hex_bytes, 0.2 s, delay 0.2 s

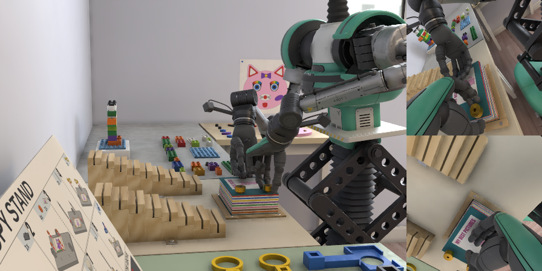R 100 297 1211, 2 35 -94, -6 94 35, 14, tips 15 32 124, 21 61 125, 4 62 125, -13 62 121, -28 64 110. L 165 318 1123, 0 100 0, 38 0 -93, 31, tips 15 -23 124, 24 -70 125, 7 -69 125, -10 -41 66, -22 -39 59. Base. Camera 391, 0 17 98, 100 -1 0

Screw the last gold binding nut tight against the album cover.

800800800800800800D13800800800800800800800800800800800800800800800800800800810810621FA581973E7BA7ED8427E17F583F7D48008007DF80A8017E5800800800
